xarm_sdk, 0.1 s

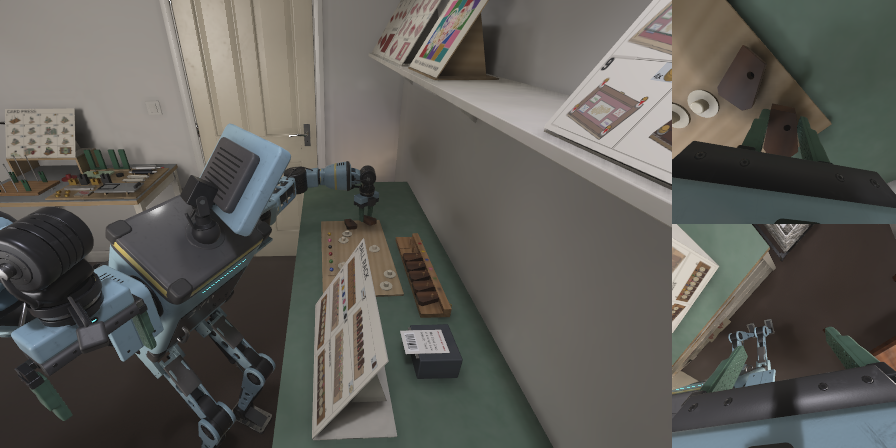R 376 -381 385, 0 0 -100, 0 -100 0, 110. L 285 748 49, -1 1 -100, 42 91 1, 39. Base. Camera 794 -489 793, -41 76 -51, 88 47 0
right.set_servo_cartesian([375.7, -380.7, 385.1, 179.9, -0.1, 0.0])
right.set_gripper_position(850)
left.set_servo_cartesian([284.8, 747.8, 48.9, 179.6, -0.9, 155.4])
left.set_gripper_position(301)
base.move(0.0, 0.0, 0.0)

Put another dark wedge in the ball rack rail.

right.set_servo_cartesian([375.8, -380.8, 385.0, 179.9, -0.1, 0.0])
left.set_servo_cartesian([295.8, 743.0, 71.9, 179.6, -0.9, 150.9])
left.set_gripper_position(224)
base.move(-0.1, 0.0, 0.0)
